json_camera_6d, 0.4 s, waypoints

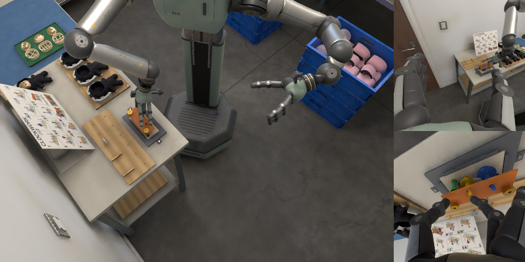R -281 -106 1465, -31 58 75, 40 80 -46, 40, tips 0 -28 145, 23 102 130, 0 30 150, -23 102 129. L 229 -102 1043, -92 38 11, -28 -82 50, 126, tips 0 76 145, 23 -74 147, 0 -74 147, -23 -74 147. Base. Camera 2175, -1 -42 -91
{"right": {"position": [-0.281, -0.106, 1.465], "rotation": [0.866, -0.158, 0.475, 0.395, 0.797, -0.456], "gripper": 0.040, "thumb": [0.000, -0.028, 0.145], "index": [0.023, 0.102, 0.130], "middle": [0.000, 0.030, 0.150], "ring": [-0.023, 0.102, 0.129]}, "left": {"position": [0.229, -0.102, 1.043], "rotation": [-0.282, -0.425, -0.860, -0.282, -0.820, 0.498], "gripper": 0.126, "thumb": [0.000, 0.076, 0.145], "index": [0.023, -0.074, 0.147], "middle": [0.000, -0.074, 0.147], "ring": [-0.023, -0.074, 0.147]}, "base": [0.000, 0.000, 0.000]}

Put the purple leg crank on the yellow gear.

{"right": {"position": [-0.273, -0.092, 1.445], "rotation": [0.866, -0.156, 0.475, 0.388, 0.809, -0.442], "gripper": 0.037, "thumb": [0.000, -0.028, 0.145], "index": [0.023, 0.102, 0.129], "middle": [0.000, 0.026, 0.147], "ring": [-0.023, 0.103, 0.130]}, "left": {"position": [0.229, -0.102, 1.042], "rotation": [-0.283, -0.426, -0.859, -0.282, -0.819, 0.499], "gripper": 0.126, "thumb": [0.000, 0.076, 0.145], "index": [0.023, -0.074, 0.147], "middle": [0.000, -0.074, 0.147], "ring": [-0.023, -0.074, 0.147]}, "base": [0.000, 0.000, 0.000]}
